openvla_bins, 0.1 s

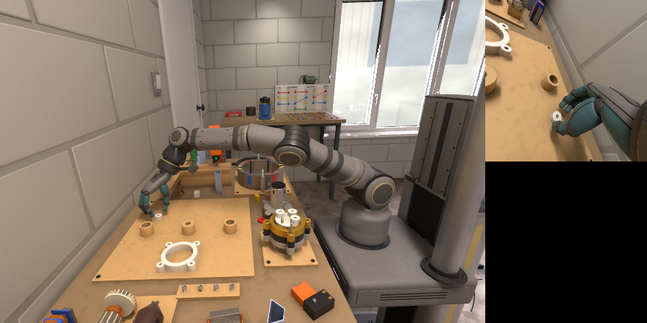R -246 141 698, 3 94 33, -81 22 -55, 26, tips 13 20 104, 20 58 106, 5 59 105. Base. Camera 383, -3 -94 -33

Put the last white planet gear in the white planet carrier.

128 131 129 128 128 128 78 128 128 128 128 128 128 128 128 128 128 128 128
